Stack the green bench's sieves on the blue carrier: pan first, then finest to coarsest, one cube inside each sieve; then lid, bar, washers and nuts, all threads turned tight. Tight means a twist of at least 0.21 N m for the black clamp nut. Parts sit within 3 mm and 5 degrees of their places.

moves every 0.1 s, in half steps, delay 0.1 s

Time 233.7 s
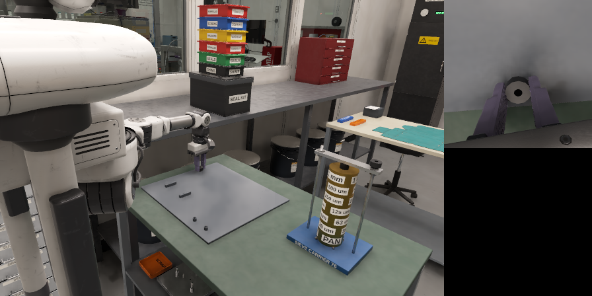C522 R478644547500600500435500424026e433577469

R548444449500472500500
R558442436500464500500
R563440430499460499500
R563440430497460500500
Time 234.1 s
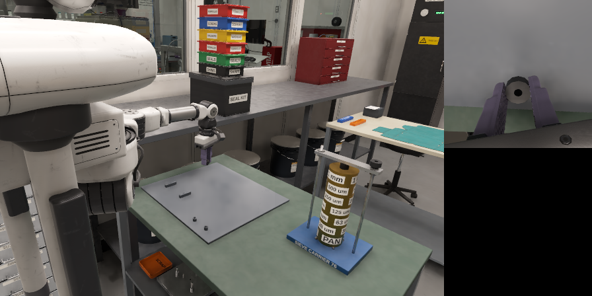C522 R487632538500600501450501413026e428570468

R563440430497460500500
R566440430500460500500
R563440430500460500500
R564440431499460499500
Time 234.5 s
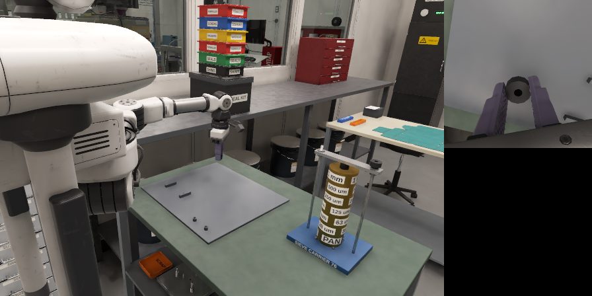C522 R500619524500600501477501403026e429562468

R564440431499460499500e526472498
R564440431500458500500
R564440431500458500500
R564440431500460500500
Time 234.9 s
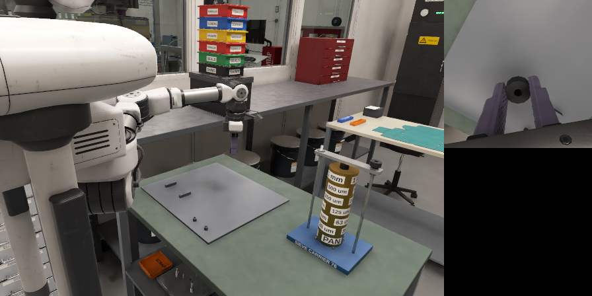C522 R514606509500600501506501400026e434556467

R563440430499460499500
R563440430500460500500
R564440431500460500500
R564438431500460500500
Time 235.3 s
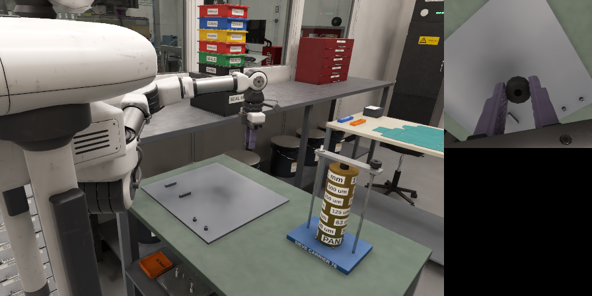C522 R527594495500600501534501406026e442547465

R563438432499460499500
R564440431499460499500
R564440431500460500500
R564440431500460500500
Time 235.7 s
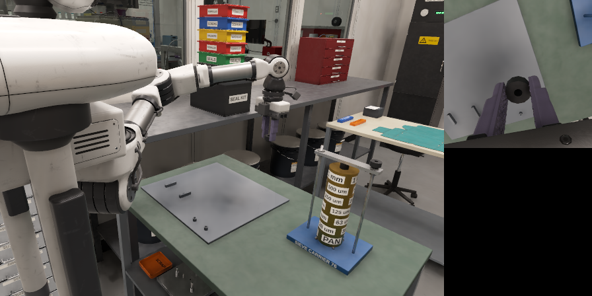C522 R541581481500600500560500420026e454539462

R564440431500460500500
R564440431500460500500
R567446428500464500500
R570454426501470499500
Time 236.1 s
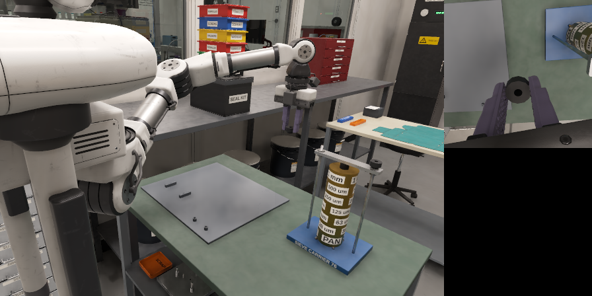C522 R554568467500600500580500440026e468532455

R567470428501480499500
R560490435500490500500
R545510451500496500500
R528528472
